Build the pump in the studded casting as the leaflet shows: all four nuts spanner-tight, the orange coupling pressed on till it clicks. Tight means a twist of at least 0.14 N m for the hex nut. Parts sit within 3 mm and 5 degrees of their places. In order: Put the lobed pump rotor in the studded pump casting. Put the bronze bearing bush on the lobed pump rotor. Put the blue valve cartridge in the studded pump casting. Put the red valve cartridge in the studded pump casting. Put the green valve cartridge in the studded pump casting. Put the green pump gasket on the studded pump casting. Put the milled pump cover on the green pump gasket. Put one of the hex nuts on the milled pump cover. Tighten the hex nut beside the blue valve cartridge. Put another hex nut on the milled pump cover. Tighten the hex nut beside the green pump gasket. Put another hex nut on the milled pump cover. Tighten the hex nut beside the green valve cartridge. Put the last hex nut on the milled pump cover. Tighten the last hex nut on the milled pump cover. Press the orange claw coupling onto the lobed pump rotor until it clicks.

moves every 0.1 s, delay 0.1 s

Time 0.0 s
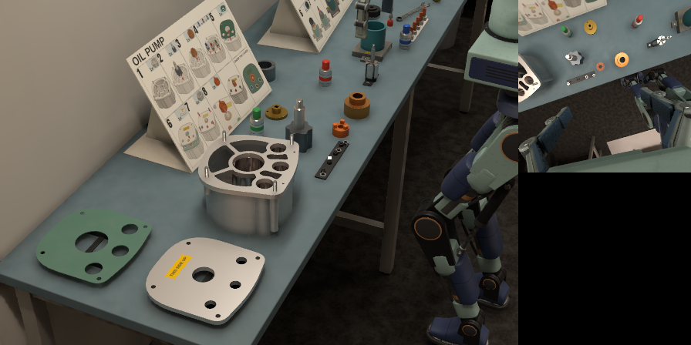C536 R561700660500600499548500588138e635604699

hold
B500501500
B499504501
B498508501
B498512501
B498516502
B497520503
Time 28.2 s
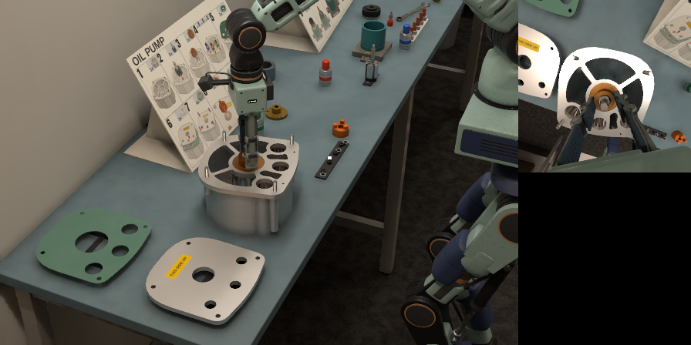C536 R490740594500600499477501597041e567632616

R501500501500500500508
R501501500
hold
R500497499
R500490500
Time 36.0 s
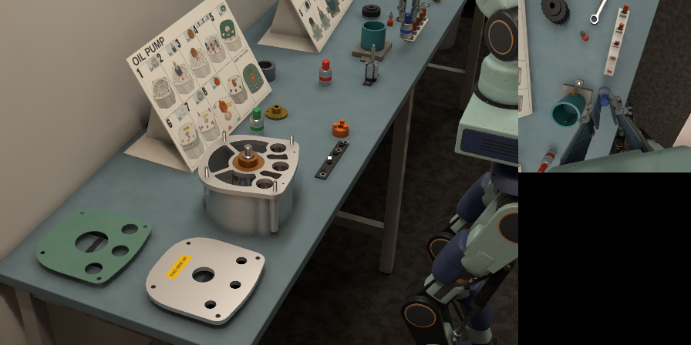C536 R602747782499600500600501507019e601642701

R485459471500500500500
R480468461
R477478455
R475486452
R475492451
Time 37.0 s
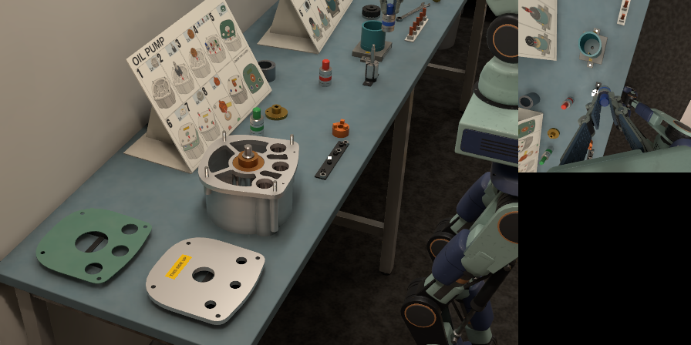C536 R581724738499600501600501506019e600613662

R475494450
R475495451
R475495451
R475494451
R475494451
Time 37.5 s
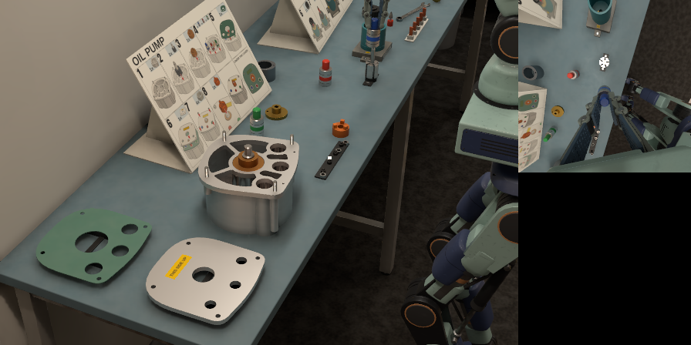C536 R567721711499600500600501506019e607606647

R475495451
R475495451
R474494450
R475494451
R475495452
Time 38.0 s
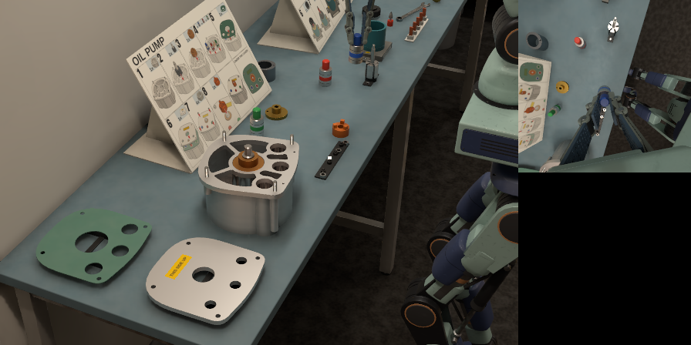C536 R554719684499600500600501506019e614603638

R475495452
R475494451
R475494450
R475495451
R475495452
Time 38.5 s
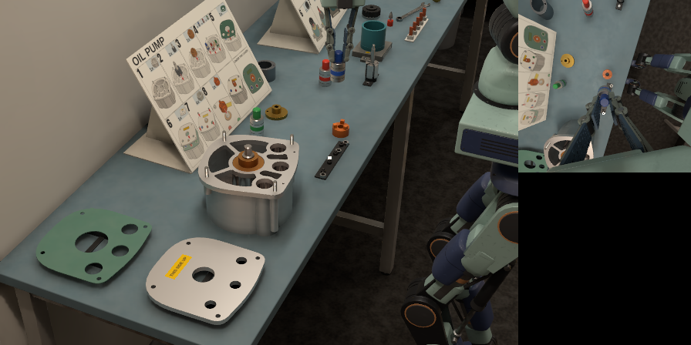C536 R540716657500600500600500506019e613603634

R476495452
R475494451e487505486
R474494450
R475495450
R475495451
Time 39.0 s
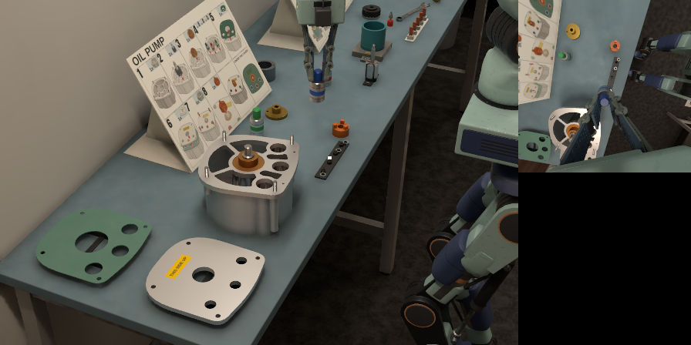C536 R527713630500600500600500506019e606606627

R475494451
R475494452
R475495452
R475495452
R475496451
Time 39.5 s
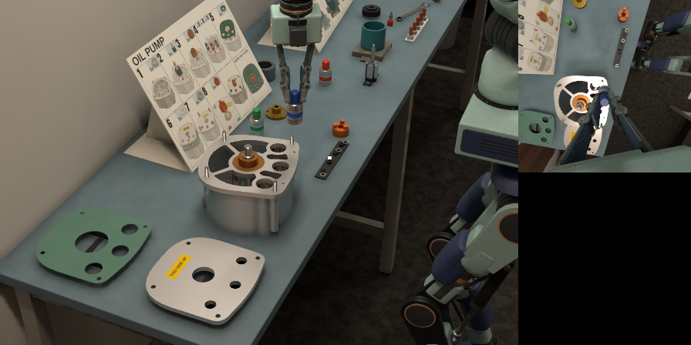C536 R513711604500600500600500506019e595611618

R476500451
R477509454
R478520458
R485530472
R493534487
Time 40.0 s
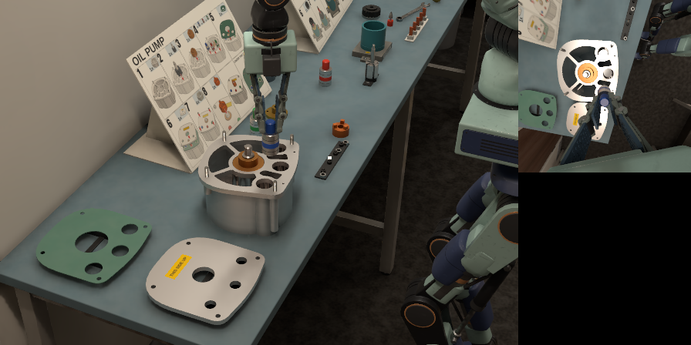C536 R501714579501600500600499506019e581623606

R498526497
R500516500
R501507501
hold
R500499501
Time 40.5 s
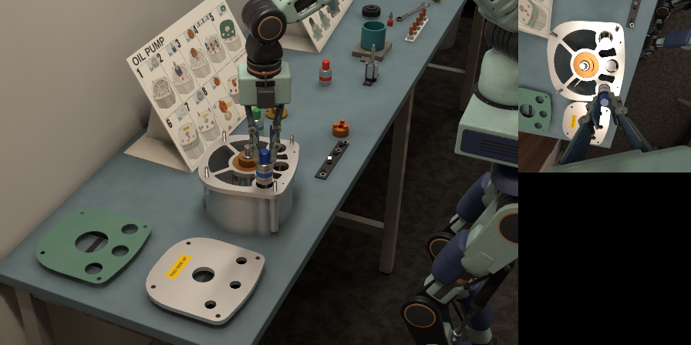C536 R499726575500600499600500506019e577627603

hold
hold
hold
R500501500
R500503501
R500505501
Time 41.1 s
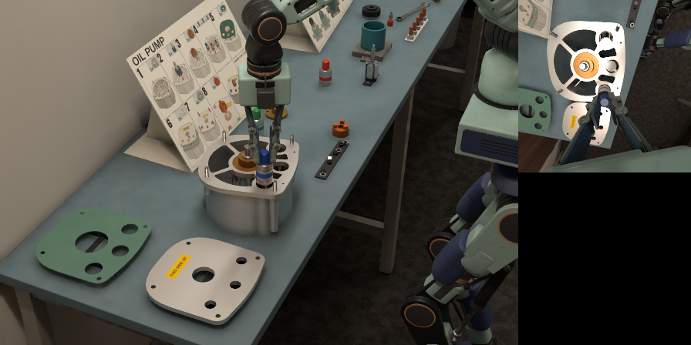C536 R499727575500600499600500506019e577627603

R500506500
R500507500
R500506500
hold
R500500500
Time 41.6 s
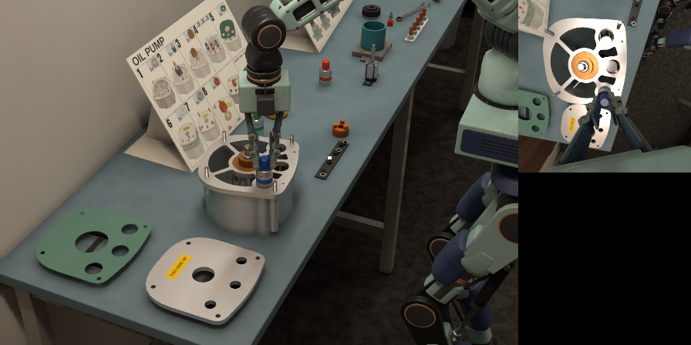C536 R499730575500600499600500506019e576628603

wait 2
R500504500
R500509500
R500515500
R500518500
R500516500
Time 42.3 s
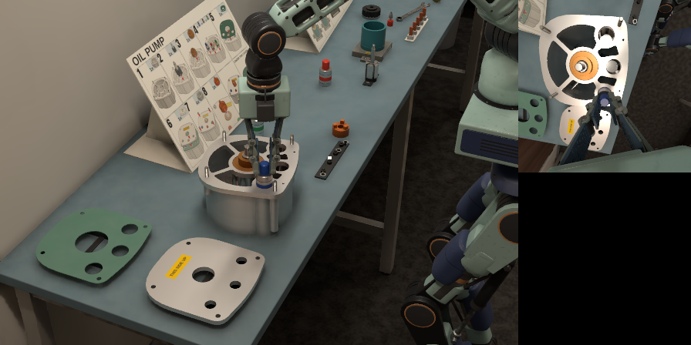C536 R499734575500600499600500506019e575629602

R500511500
R500506500
R500504500
R500502500
R500501500
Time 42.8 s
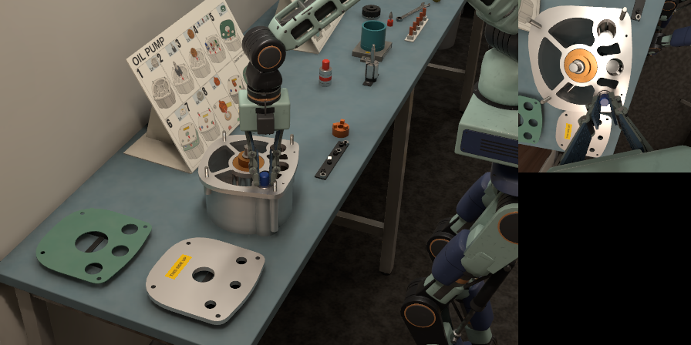C536 R498740575500600499600500506019e573632601

hold
hold
R500501500500500500510
R501501500500500500508
hold
R500500500
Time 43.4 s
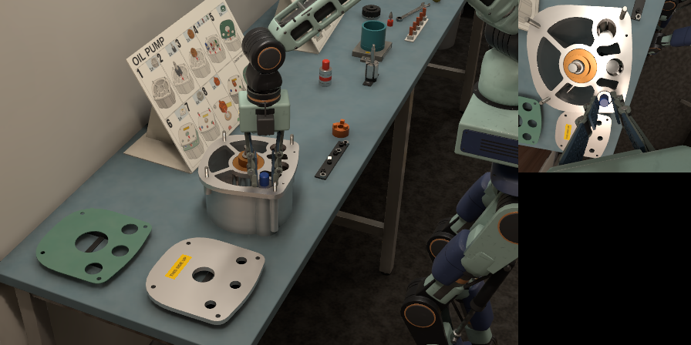C536 R499741575500600499600500506027e573632601

R499496500
R500490500
R501479502
R501466505500499500500
R504463516500497500511
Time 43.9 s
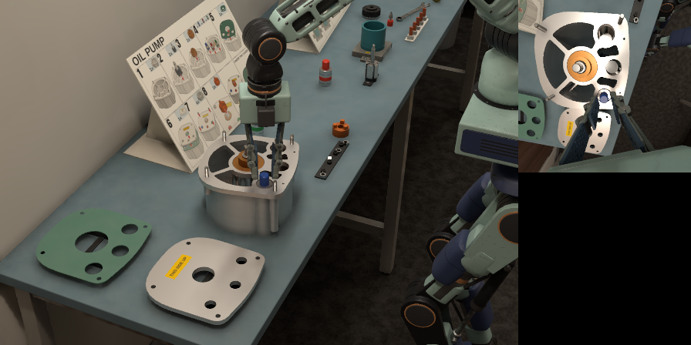C536 R499734576500600499600500507027e574630602

R509470533500494500500
R513482546500493499500
R515493552500493499500
R515501553500493500500
R516503554500493500500
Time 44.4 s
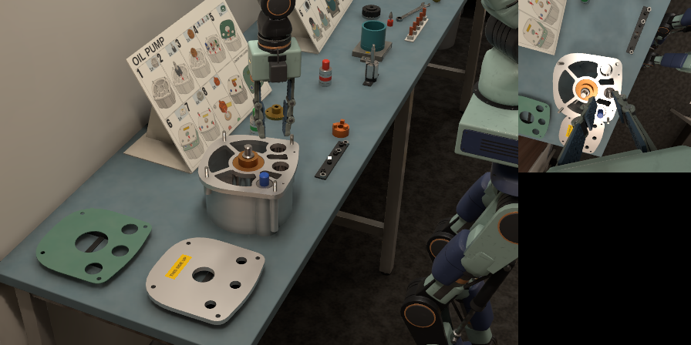C536 R504723596499600499598501518038e583619612

R516502554501493499500
R515503553501493499500
R514503553501493500500
R515503555500494500500
R515503553500494499500
